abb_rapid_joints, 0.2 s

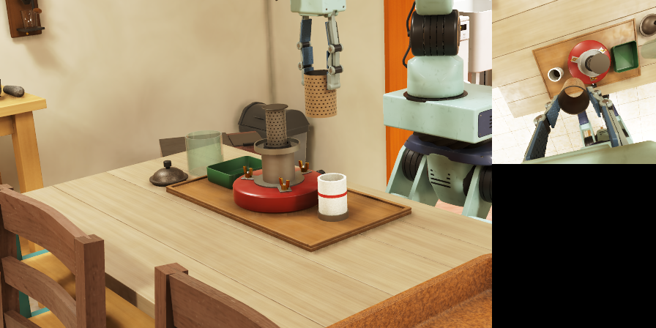R joints -34 14 -27 96 7 71 6, 478 87 265, 1 0 -100, -2 -100 0, 61. Torso joints 349. Base. Camera 1494 1187 547, -57 -77 -29, -79 61 -7
MoveAbsJ [-33.9,14.1,-27.3,96.3,6.9,70.9,6.4], vmax, fine, tool0;
g_MoveTo 60.8;
Set_torso [348.6];
Set_base [0.0,0.0,0.0];

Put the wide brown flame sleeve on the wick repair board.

MoveAbsJ [-38.6,15.0,-28.7,102.5,8.0,64.4,8.8], vmax, fine, tool0;
g_MoveTo 52.3;
Set_base [-0.2,0.1,0.0];
